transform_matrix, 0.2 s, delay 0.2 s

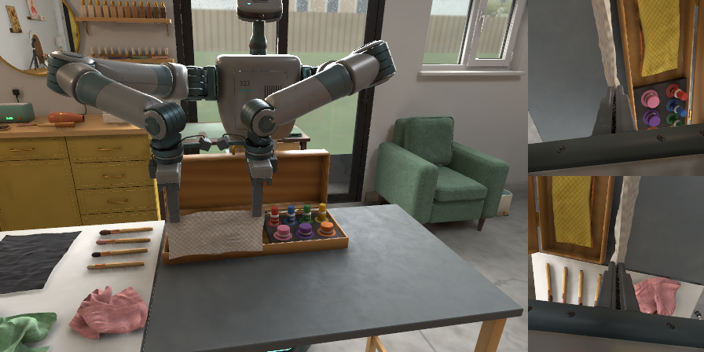R 563 -284 187, -18 -1 -98, 98 1 -18, 2. L 559 -75 187, -18 0 -98, -98 -1 18, 2. Base. Camera 1376 -188 600, -92 15 -36, 15 99 1
right matrix: -0.015 0.983 -0.183 0.563 1.000 0.013 -0.010 -0.284 -0.007 -0.183 -0.983 0.187; gripper: 0.002
left matrix: 0.012 -0.984 -0.178 0.559 -1.000 -0.013 0.000 -0.075 -0.003 0.178 -0.984 0.187; gripper: 0.002
base: 0.000 0.000 0.000

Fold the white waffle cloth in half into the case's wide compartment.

right matrix: -0.014 0.946 -0.323 0.489 1.000 0.012 -0.008 -0.280 -0.004 -0.323 -0.946 0.186; gripper: 0.000
left matrix: 0.013 -0.946 -0.323 0.486 -1.000 -0.014 0.001 -0.071 -0.005 0.323 -0.947 0.186; gripper: 0.000
